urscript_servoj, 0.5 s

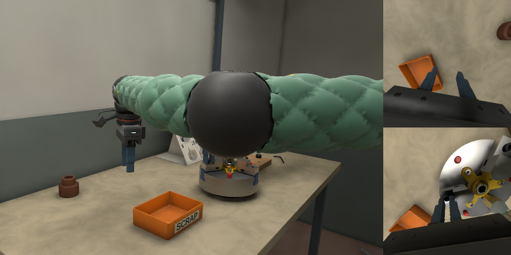R joints 82 11 -85 90 -98 93 -73, 756 171 126, 0 -1 -100, -49 -87 1, 12. L joints 91 57 -93 89 90 -87 92, 850 450 151, 1 0 -100, 87 -50 0, 46. Torso joints 687. Base. Camera 208 1048 451, 57 -80 -21, -81 -59 5
servoj([1.4369, 0.1970, -1.4839, 1.5666, -1.7118, 1.6296, -1.2659]) # right
rq_move(228) # right
servoj([1.5918, 0.9999, -1.6315, 1.5593, 1.5675, -1.5186, 1.6076]) # left
rq_move(149) # left
set_torso([0.687])
set_base([0.000, 0.000, 0.0000])

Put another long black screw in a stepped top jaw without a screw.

servoj([1.4102, 0.1932, -1.4488, 1.5603, -1.7367, 1.6558, -0.5272]) # right
rq_move(255) # right
servoj([1.5921, 0.9999, -1.6316, 1.5601, 1.5672, -1.5190, 1.6085]) # left
set_base([0.000, 0.000, -0.0004])
